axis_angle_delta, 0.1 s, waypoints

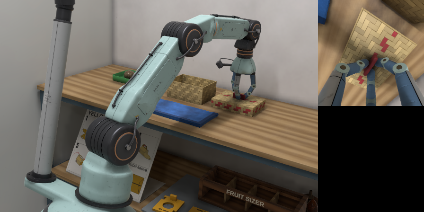R 591 -109 51, 0 0 -100, 100 1 0, 16, tips 0 -14 147, 14 8 147, -15 8 147. Base. Camera -813 -689 536, 78 53 -34, 57 -82 4

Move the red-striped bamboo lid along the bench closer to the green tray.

position: 0.0 0.0 -0.2; rotation: -0.60 -0.41 -0.69 0.7; gripper: 0.6; thumb: 0.0 0.3 0.0; index: -0.4 -0.2 0.0; middle: 0.5 -0.3 0.0
base: 0.0 0.0 0.0
